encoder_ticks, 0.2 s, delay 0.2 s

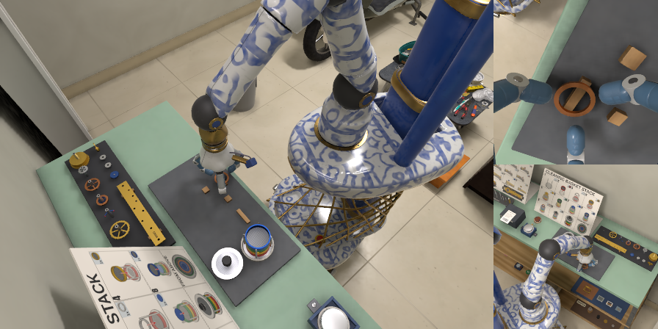R joints -8 19 2 117 -1 44 -12, 450 70 26, 0 0 -100, 92 39 0, 47, tips 0 -32 133, 27 16 132, -27 16 132. Torso joints 470. Camera 484 521 737, -13 -55 -83, -96 27 -3
1953,2268,2072,3379,2038,2545,1914,47,0,-32,133,27,16,132,-27,16,132,470

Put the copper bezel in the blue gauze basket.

1953,2277,2071,3384,2038,2530,1915,44,0,-30,133,25,15,132,-25,15,132,470
